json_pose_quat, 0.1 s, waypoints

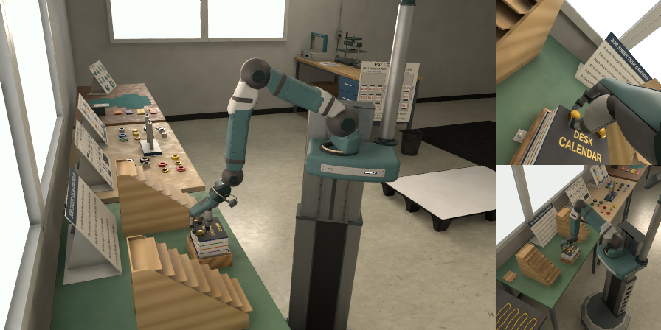R 233 -456 962, 0 0 -100, 32 -95 0, 7, tips 12 32 125, 19 63 126, 6 45 70. Base. Camera 1455 -83 1750, -91 -16 -38, -18 98 2
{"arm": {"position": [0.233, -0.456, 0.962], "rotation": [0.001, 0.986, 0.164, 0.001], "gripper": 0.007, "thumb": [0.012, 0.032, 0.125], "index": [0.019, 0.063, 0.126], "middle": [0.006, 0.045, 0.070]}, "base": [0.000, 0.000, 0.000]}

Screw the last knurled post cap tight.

{"arm": {"position": [0.232, -0.456, 0.963], "rotation": [-0.003, 0.987, 0.161, -0.001], "gripper": 0.000, "thumb": [0.020, 0.046, 0.120], "index": [0.017, 0.051, 0.122], "middle": [0.006, 0.045, 0.069]}, "base": [0.001, 0.000, -0.001]}
